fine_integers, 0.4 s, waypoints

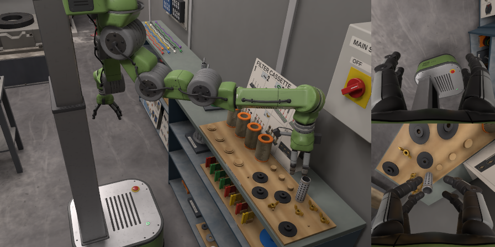R 556 -577 902, 9 -7 -99, 65 76 0, 40, tips 18 -28 147, 18 29 147, -18 28 146, -18 -28 146. L 73 431 576, 0 0 -100, 93 -36 0, 126, tips 18 74 147, 18 -74 147, -18 -74 147, -18 74 147. Base. Camera -110 -1190 1622, 32 76 -57, 93 -36 3
55565,-57738,90168,10426,28432,-575,4043,1837,-2789,14660,1842,2853,14698,-1842,2754,14634,-1842,-2797,14643,7315,43091,57625,25918,17721,40,12610,1842,7398,14659,1842,-7406,14655,-1842,-7407,14654,-1842,7405,14655,0,0,0

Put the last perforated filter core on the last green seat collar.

55654,-57705,90132,10438,28457,-538,3999,1836,-2782,14660,1842,2844,14704,-1842,2795,14591,-1842,-2913,14662,7349,43181,57555,26018,17512,-11,12610,1842,7402,14656,1842,-7409,14653,-1842,-7409,14653,-1842,7410,14652,306,-3952,11
